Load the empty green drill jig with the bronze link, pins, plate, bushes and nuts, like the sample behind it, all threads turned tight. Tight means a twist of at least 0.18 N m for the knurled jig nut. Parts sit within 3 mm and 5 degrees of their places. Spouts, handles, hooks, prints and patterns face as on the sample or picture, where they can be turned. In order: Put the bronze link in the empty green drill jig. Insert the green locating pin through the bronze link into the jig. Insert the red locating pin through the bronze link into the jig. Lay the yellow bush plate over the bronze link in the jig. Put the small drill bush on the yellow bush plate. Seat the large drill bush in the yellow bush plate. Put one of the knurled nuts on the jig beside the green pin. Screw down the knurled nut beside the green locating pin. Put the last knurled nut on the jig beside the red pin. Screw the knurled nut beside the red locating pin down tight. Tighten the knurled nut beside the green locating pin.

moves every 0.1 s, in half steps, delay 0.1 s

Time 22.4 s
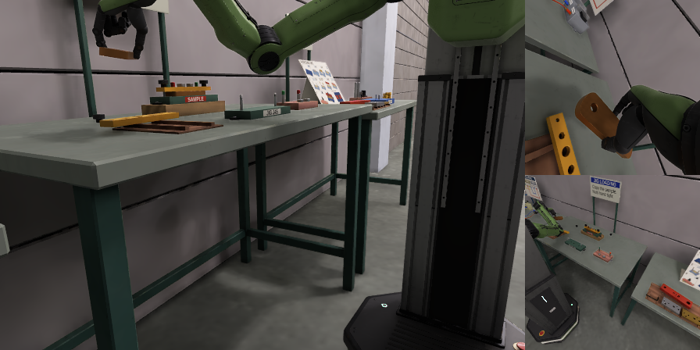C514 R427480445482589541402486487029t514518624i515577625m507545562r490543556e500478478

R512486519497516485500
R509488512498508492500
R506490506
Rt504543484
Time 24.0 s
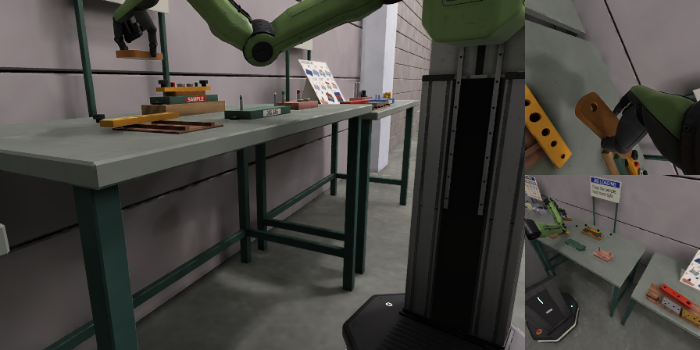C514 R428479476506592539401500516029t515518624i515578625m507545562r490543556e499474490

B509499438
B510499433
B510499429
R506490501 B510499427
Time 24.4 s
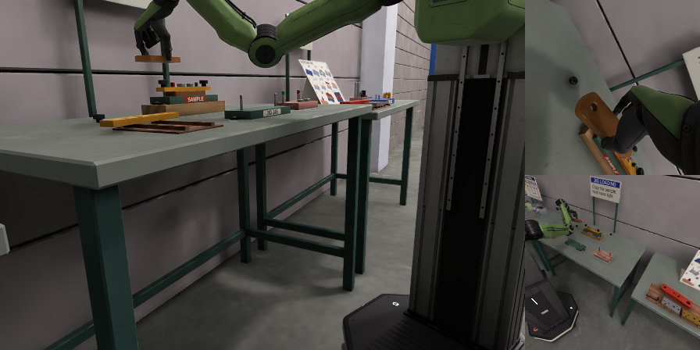C514 R432479513515592537407500537029t515518624i515578625m507545562r490543556e505474515

B511499423
B512499420
R504492500 B512499418
B512499417
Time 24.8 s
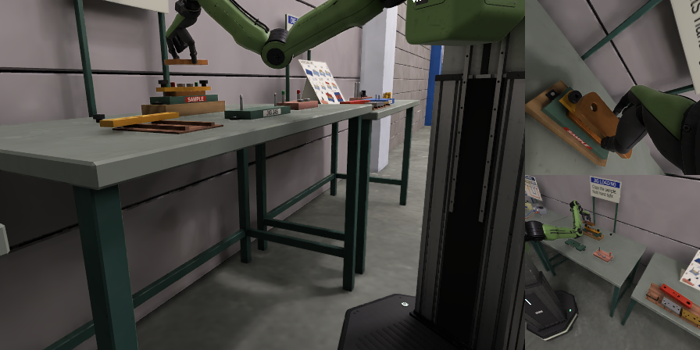C514 R445479552523592533418500557029t515518624i515578625m507545562r490543556e517474537

B512499415
B512499415
B512499415
B512499416
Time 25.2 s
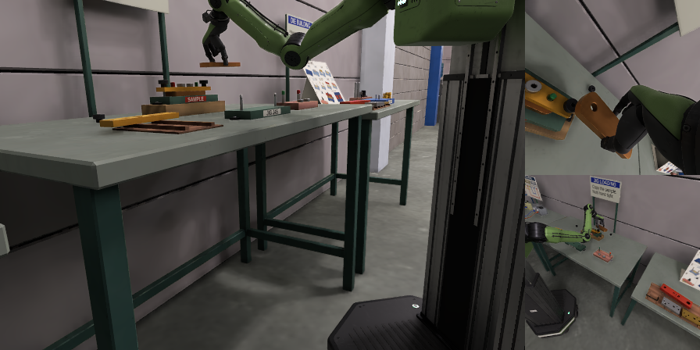C514 R466479585530592527433500574029t515518624i515578625m507545562r490543556e530474552

B512499417
B511499419
B511499421
B511499424
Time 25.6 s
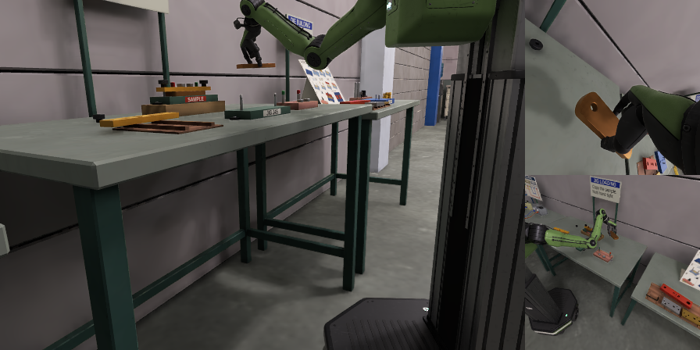C514 R498479616535592518453500588029t515518624i515578625m507545562r490543556e552474568

B511499428
B510499432
B509499436
B508499441
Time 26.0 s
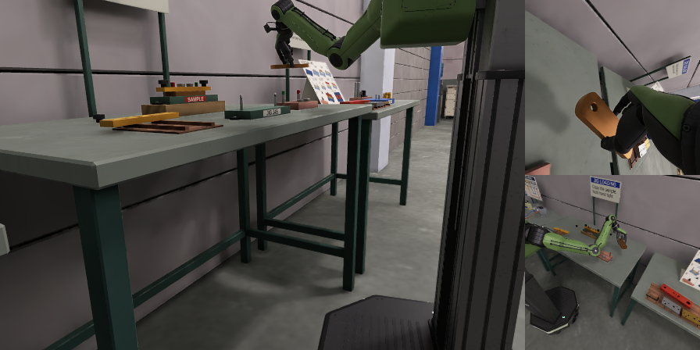C514 R531479636538592510474500597029t515518624i515578625m507545562r490543556e573474577

R503490494 B507499447
B507499453
R499492494 B506499458
R499492494 B505499464
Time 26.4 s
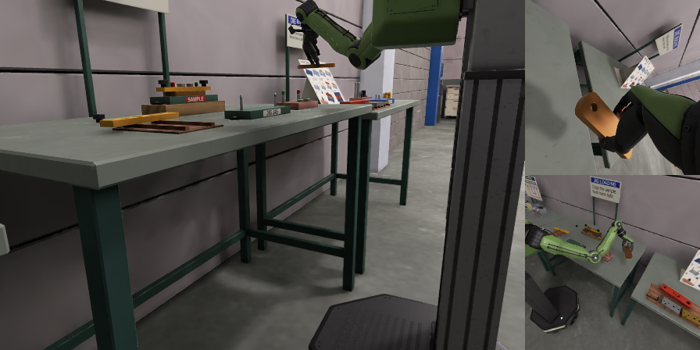C514 R559479646539592504490500600029t515518624i515578625m507545562r490543556e590474581

B504499470
B503499476
B502499483
R499492495 B502499490
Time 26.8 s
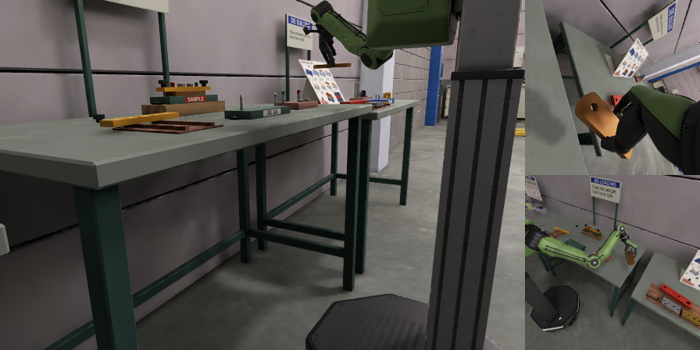C514 R576479649540592500500500600029t515518624i515578625m507545562r490543556e601474581

B500499498
B497499505
B493499513
B489499521
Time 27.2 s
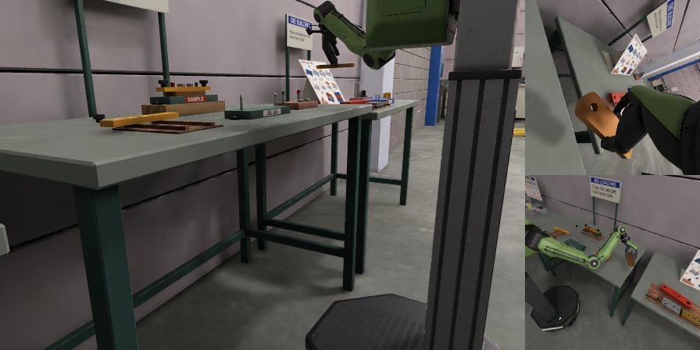C514 R576479649539592500501500600029t515518624i515578625m507545562r490543556e601474581

R500490493 B485499529
R499490494500500500500 B481499535
B477499542
B474498548
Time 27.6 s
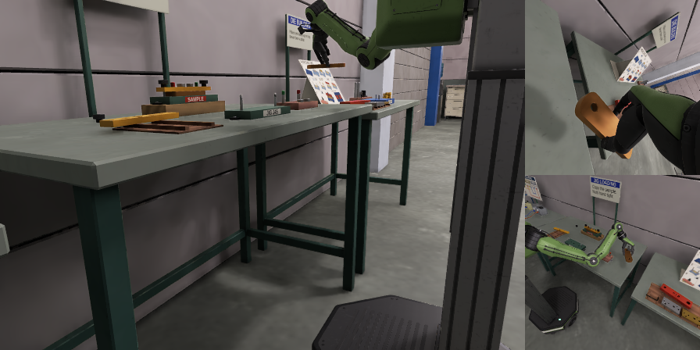C514 R564479644539592503491500600029t515518624i515578625m507545562r490543556e595474578

R502490494 B470498554
B468498559
B465498565
R501492496 B463497570
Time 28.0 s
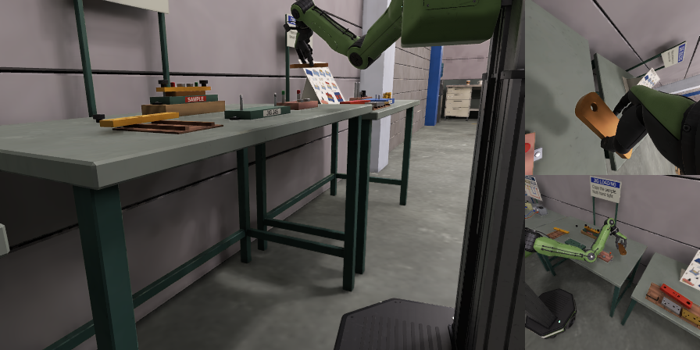C514 R544479630538592509475501597029t515518624i515578625m507545562r490543556e586474571

R500492494 B461497575
B460497577
B459497578
B459497580
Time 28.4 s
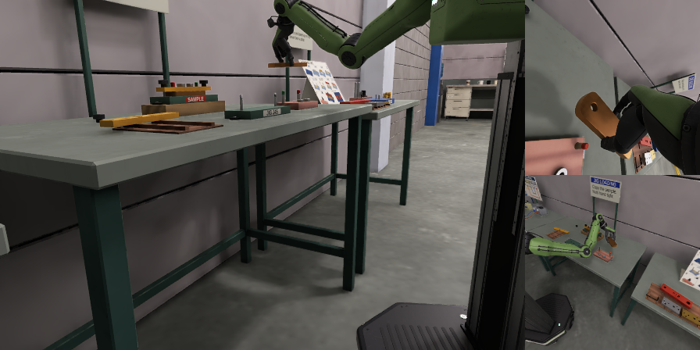C514 R518479603534592519450501587029t515518624i515578625m507545562r490543556e573474555

B459497581
B459497580
B460497579
B461497577
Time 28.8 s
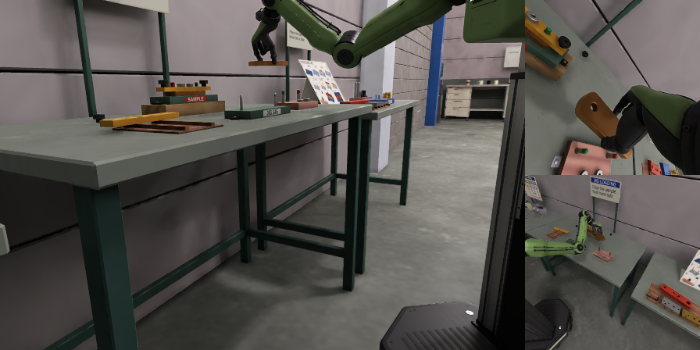C514 R503479576529592526433501574029t515518624i515578625m507545562r490543556e567474543

B463497573
B465497568
B466497564
B469498558
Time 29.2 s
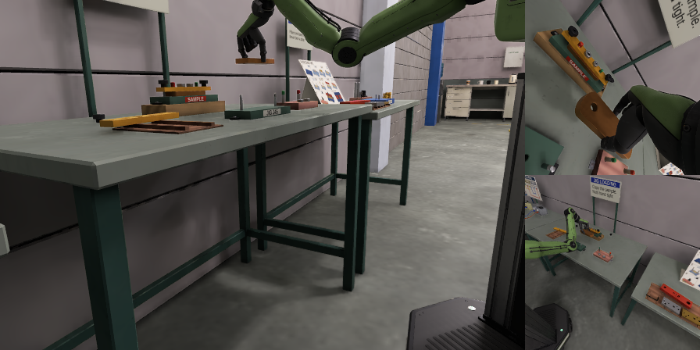C514 R493479544522592532417500556029t515518624i515578625m507545562r490543556e563474527

R504492500 B473498551
B476498545
B480498538
R502492500 B484499529
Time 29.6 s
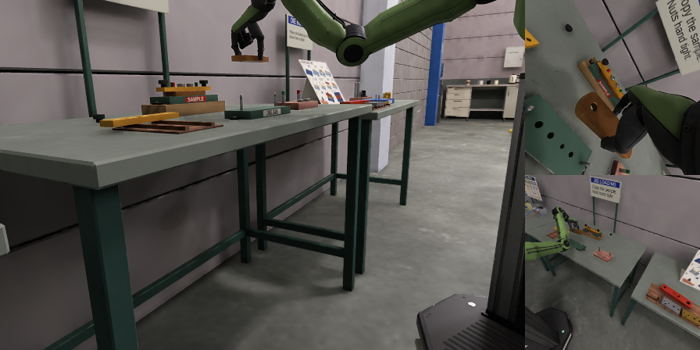C514 R491479520517592536409500541029t515518624i515578625m507545562r490543556e563474515

B487499522
B491499516
R504492501 B496499509
R504492501
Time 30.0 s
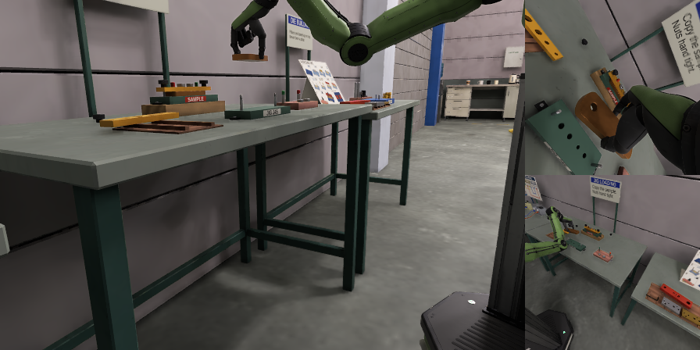C514 R492479510514592537406500535029t515518624i515578625m507545562r490543556e564474510

hold
hold
hold
hold
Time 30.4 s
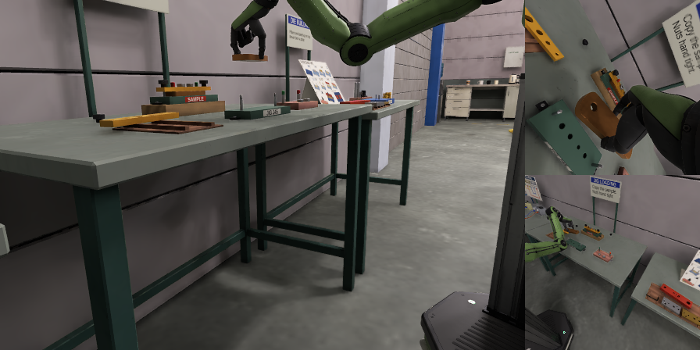C514 R492479510514592537406501534029t515518624i515578625m507545562r490543556e564474510

hold
hold
hold
hold
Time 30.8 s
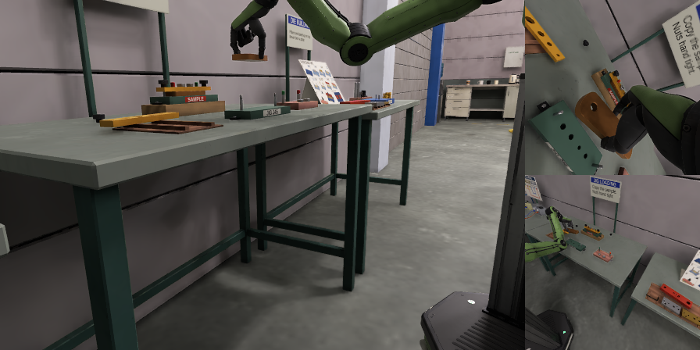C514 R491479509514592537406500534029t515518624i515578625m507545562r490543556e564474510

R503490496 B500500500
hold
R504492499
hold
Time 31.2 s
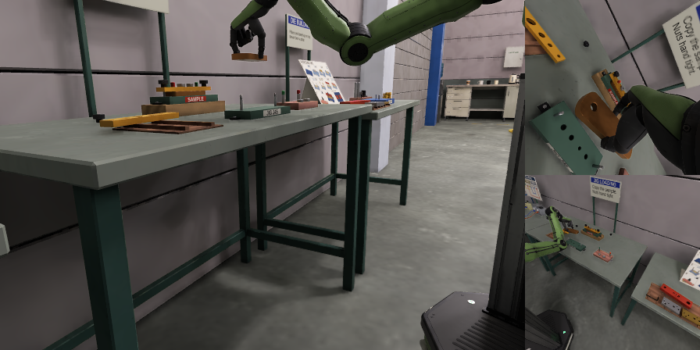C514 R491479509514592537406500534029t515518624i515578625m507545562r490543556e563474510

hold
hold
hold
hold
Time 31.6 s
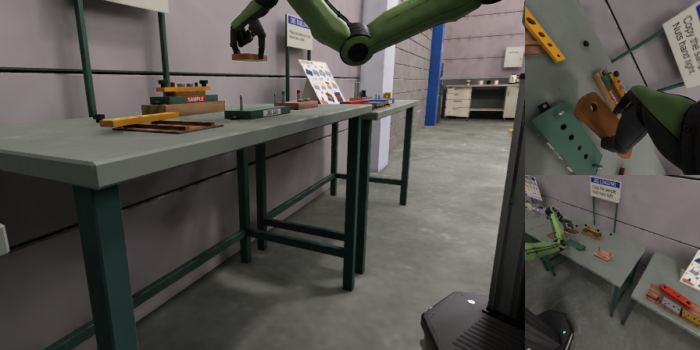C514 R491479509514592537406500534029t515518624i515578625m507545562r490543556e564474510

R506490499
R508488499
hold
hold
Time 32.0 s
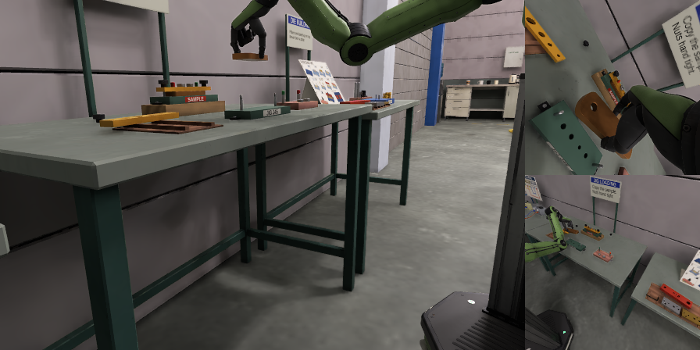C514 R492479509514592537406500534029t515518624i515578625m507545562r490543556e564474510

R504494499
R508502503502504500500
R511516506502508500500
R516538513504514501500
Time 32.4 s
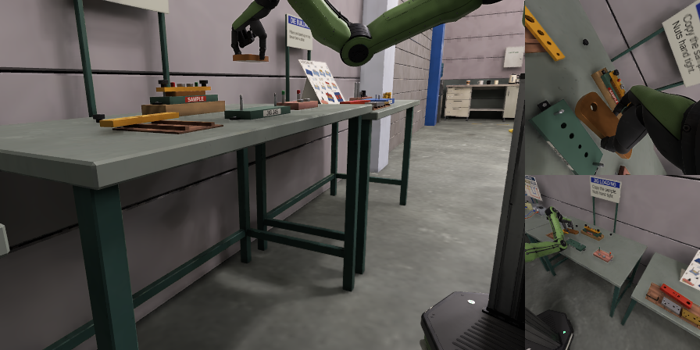C514 R492480509514592537407500536029t515518624i515578625m507545562r490543556e564474510

R521558518504518501500
R525572521504520501500
R523576518504520503500
R516572511502514502500
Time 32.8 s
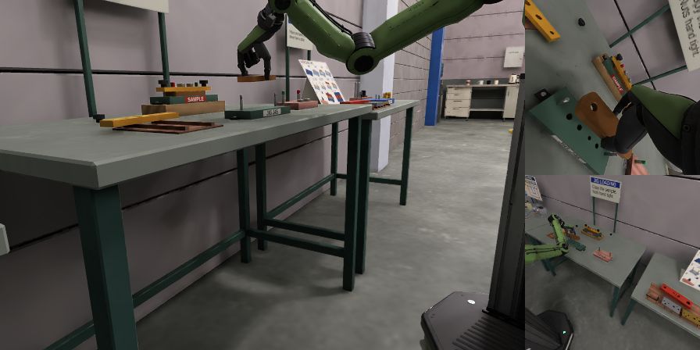C514 R496495513519591537412499548029t515518624i515578625m507545562r490543556e568480514

R508562503
R504544499
R504524499
R502506498
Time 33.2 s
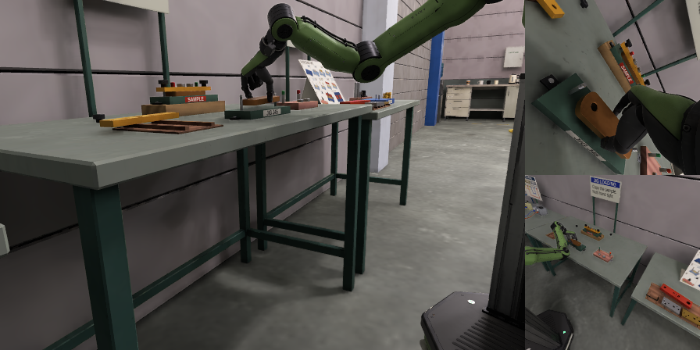C514 R498509514520591536414498551029t515518624i515578625m507545562r490543556e573485516

hold
hold
Rt502543484
hold
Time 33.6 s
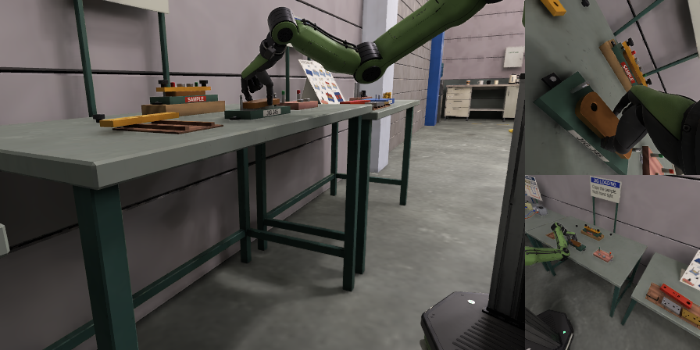C514 R498510514520591536414498551029t515518624i515578625m507545562r490543556e574486516

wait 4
R502490498
hold
hold
hold
R499494496500500502500
R495500495498500502500
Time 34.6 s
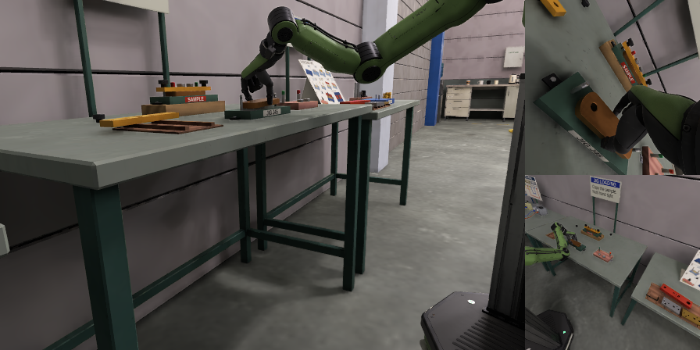C514 R497510514520591536414498551029t515518624i515578625m507545562r490543556e573486516

R497502495
R501502496
R502498498
hold
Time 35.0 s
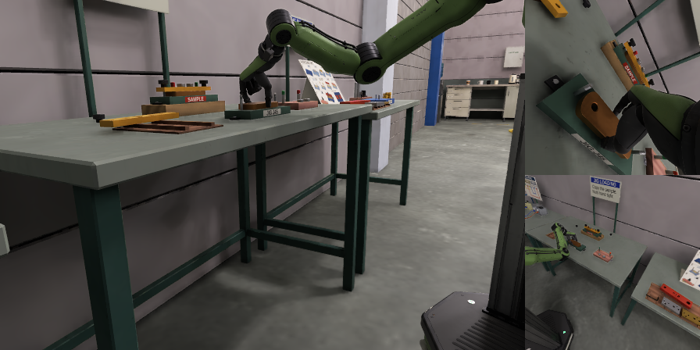C514 R496512514519592535414499551029t515518624i515578625m507545562r490543556e573486515

hold
R504500501t502534490i504464489
Rt500512498i501487498
Rt501499500i501501500
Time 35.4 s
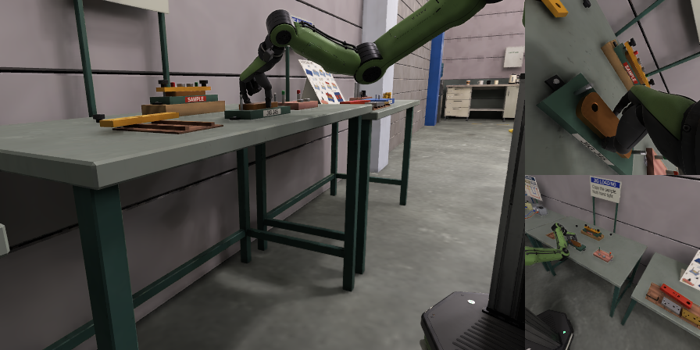C514 R496512514519592535414499551029t513518624i514578625m507545562r490543556e574487515

Rt501498500i501502500
Rt501497500i500503500
Rt500497500i500503500
Rt501488499i500512500m500499505r500498504
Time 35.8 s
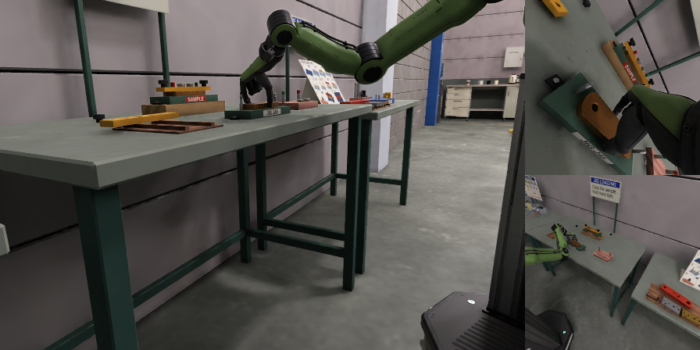C514 R497512514519592535414498551034t514515624i515581625m507545562r490543556e574487516

Rt501491500i500509500m500498507r500497506
Rt501494500i500503500m500499508r500498508
Ri500497500m500500506
Rt500501500m499500505r500500504
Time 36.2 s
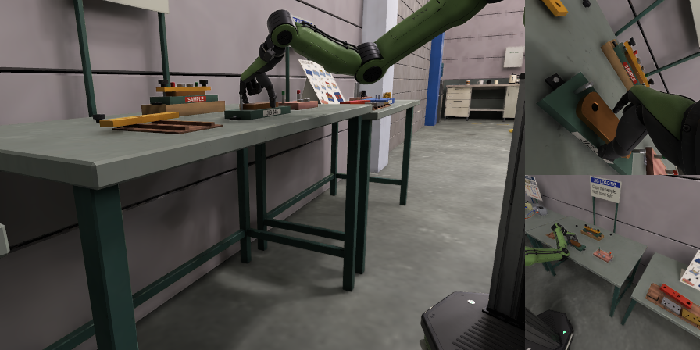C514 R497512514519592535414498551046t515505624i515590625m507544569r490540562e574487516

hold
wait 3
R498500498
R498502500
R498502500
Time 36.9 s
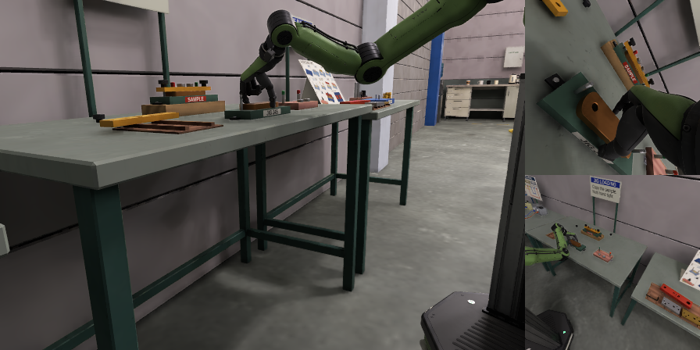C514 R497512514519592535414498551044t515506624i515587625m506544574r490540566e574487515

R500502500500500500500
hold
hold
R500488500t500507500i500493500
R498474498500502500500t500512500i500488500
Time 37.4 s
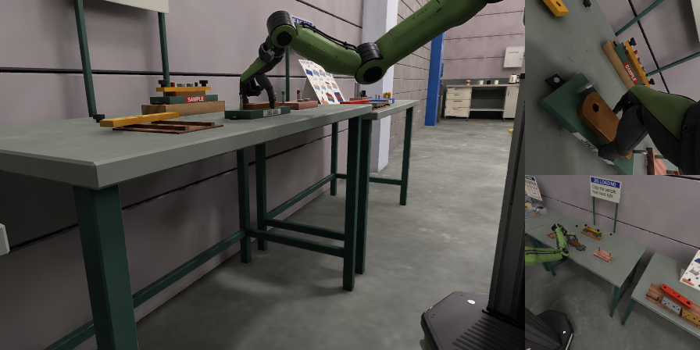C514 R497512514519592535414499551044t515506624i515587625m506544574r490540566e573486515

R498450498t500512500i500488500
R497432495500498502500t500510500i500488500
R482428478496492509500t500509500i500495500
R468434462492484519500t500507500i500494500
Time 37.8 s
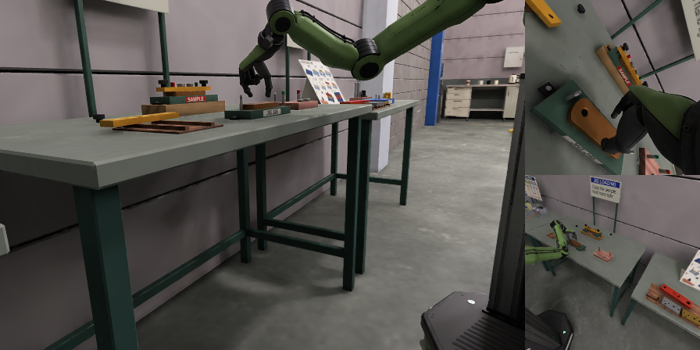C514 R496503513518592534414498551025t515519624i515574626m506544574r490540566e571483515

R462448454491486529500t501502500i501493499
R462460454487492536500t502515496i503479494m500500498r500501498
R464468455485492538500t500503499i500496499m501500500r500500501
R465470457485490538500t501513497i501490497m500500498r500500499
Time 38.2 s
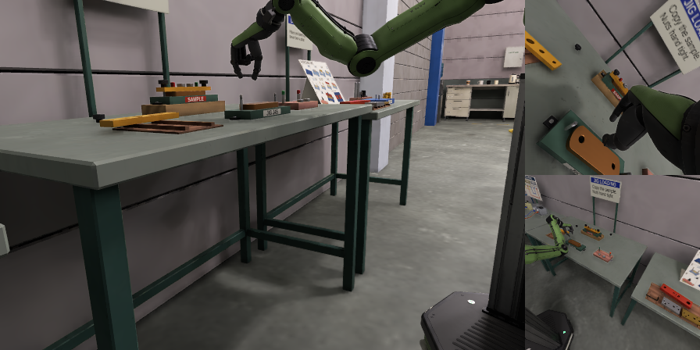C514 R488491504497596528412484544012t515527624i516563624m506543574r490540565e569481513

R470474464488490534500t499494502i498511503m500500502r500500501
R477478471489490526500m500500501
R484486479493492517500r500500501
R490492486496496511500
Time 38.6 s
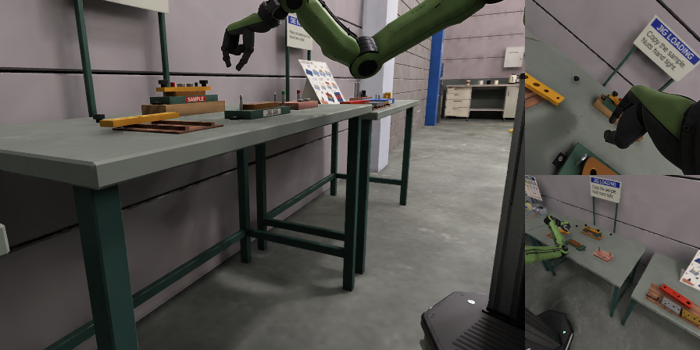C514 R480485496470594518415466540012t515528624i516566625m506543574r490540565e570483514

R495496493497498506500
Rt500499500
hold
hold
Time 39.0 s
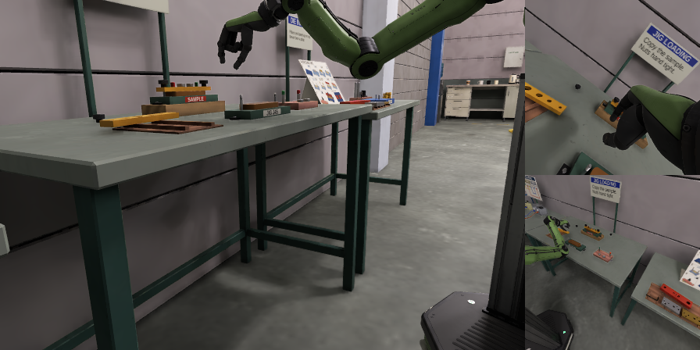C514 R478484494467593515416463539015t515526624i515568625m506543574r490540566e570483514

B500500499
B500500492
B500500479
R502500502 B500500463
R501500504 B500500449
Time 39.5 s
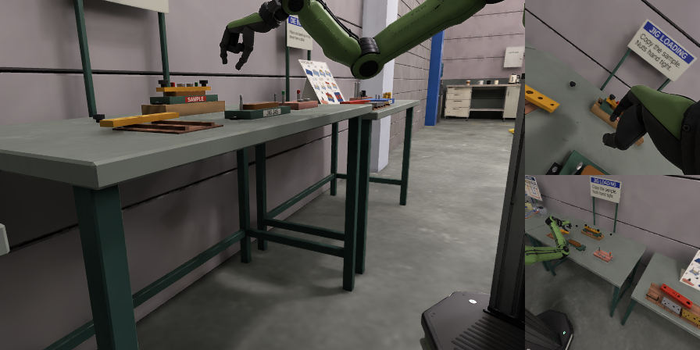C514 R481484505468593518418463544015t515526624i515568625m506544574r490540566e574483520

B500500438
R500498502500500500500 B500500432
B500500429
R502500500 B500500429
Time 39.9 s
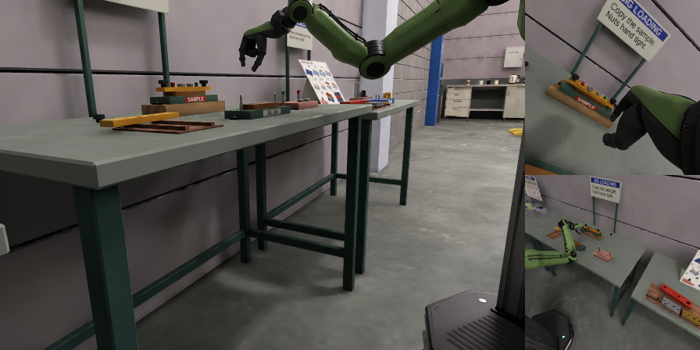C514 R491484539471593523427463557015t515526624i515568625m506544574r490540566e584483534

R502500500 B500500432
B500500438
B500500448
B500500462
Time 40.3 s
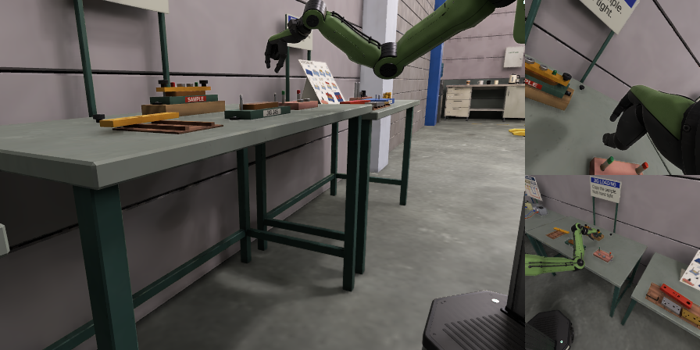C514 R511484574476593528440463571015t515526624i515568625m506544574r490540566e601483552

R499500498 B499500477
R499500496
R499498496
hold
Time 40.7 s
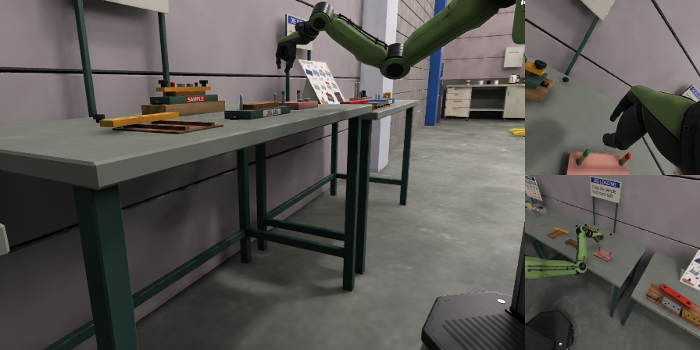C514 R518484583478593529444463574015t515526624i515568625m506544574r490540566e608483558

hold
hold
hold
hold
hold
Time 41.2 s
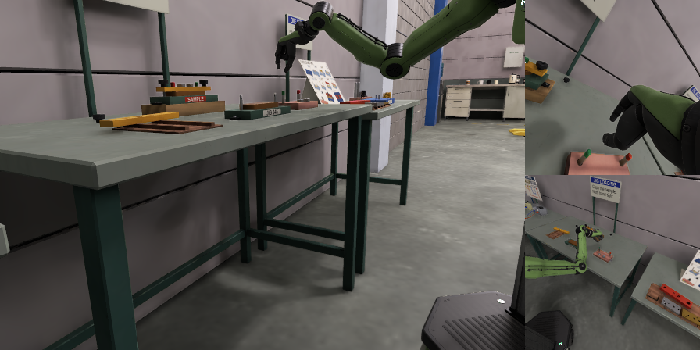C514 R518484583478593529444463574015t515526624i515568625m506543574r490540566e608483557

hold
R500504500497502499500
R500510500492506496500
R498522501484512490500
R499532503477518488500
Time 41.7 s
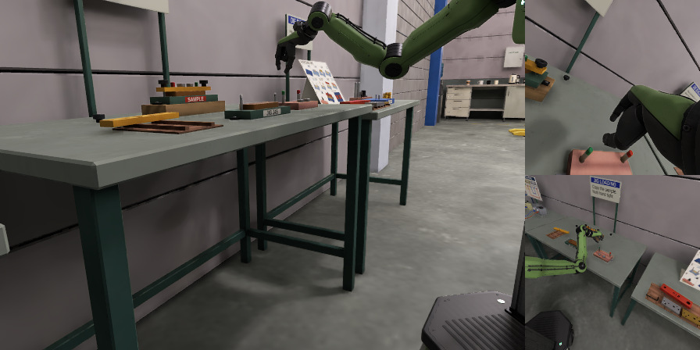C514 R518486583481595526445467577015t515526624i515568625m506544574r490540566e607483556

R499540503472524486500
R499546503469526482500
R499556503472524484500
R501564502477522486500
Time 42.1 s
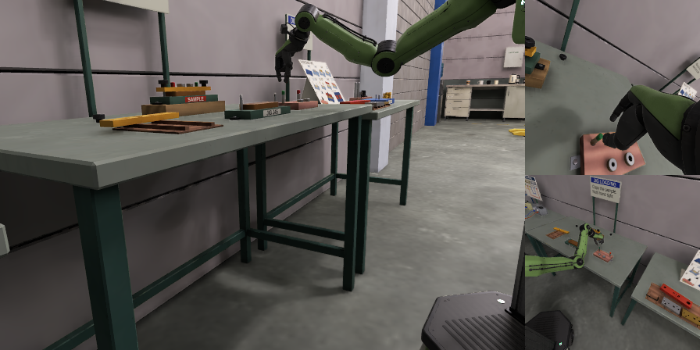C514 R518495583495600508458491590015t515526624i515568625m506544574r490540566e599481551

R503554501487514492500
R503534501
R502518499
hold
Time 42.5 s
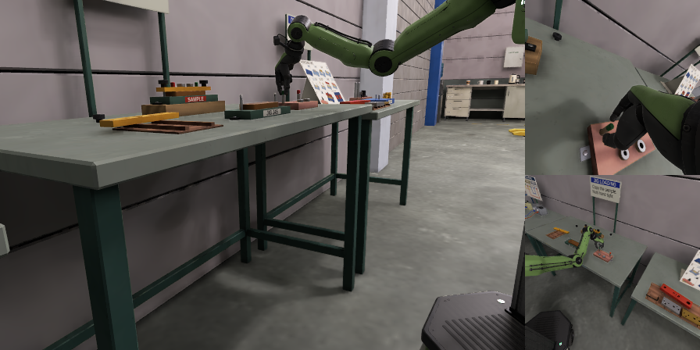C514 R518506583501600499465501594015t515526624i515568625m506544574r490540566e596481547

hold
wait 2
Rt500505500i500496500
hold
Ri500495500
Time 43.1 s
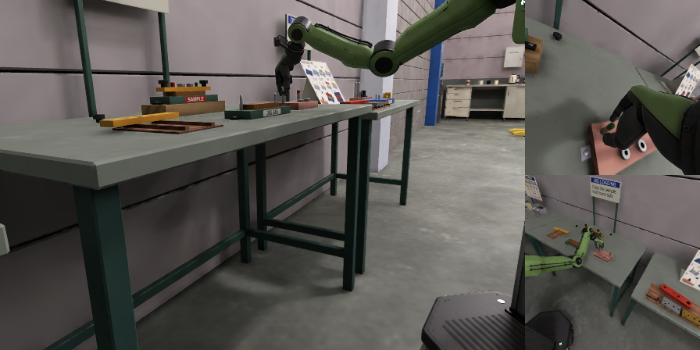C514 R518506583501600500465501594012t515528624i515566625m506543574r490540566e596481547

Rt500504500i500495500
Rt500503500i500495500
Rt500504500i500495500
Rt500504500i500495500
